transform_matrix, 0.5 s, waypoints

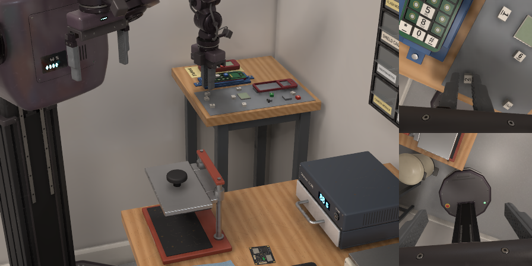R 307 -30 357, 0 0 -100, 0 -100 0, 110. L 25 576 34, 0 1 -100, 100 -9 0, 17. Base. Camera 1346 -782 880, -62 62 -47, 71 70 -1
right matrix: 1.000 -0.003 0.000 0.307 -0.003 -1.000 0.001 -0.030 0.000 -0.001 -1.000 0.357; gripper: 0.110
left matrix: 0.087 0.996 -0.004 0.025 0.996 -0.087 0.008 0.576 0.008 -0.005 -1.000 0.034; gripper: 0.017
base: 0.000 0.000 0.000

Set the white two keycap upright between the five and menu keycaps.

right matrix: 1.000 -0.002 0.001 0.306 -0.002 -1.000 0.001 -0.029 0.001 -0.001 -1.000 0.357
left matrix: 0.052 0.999 0.003 0.029 0.999 -0.052 0.004 0.568 0.004 0.002 -1.000 0.028
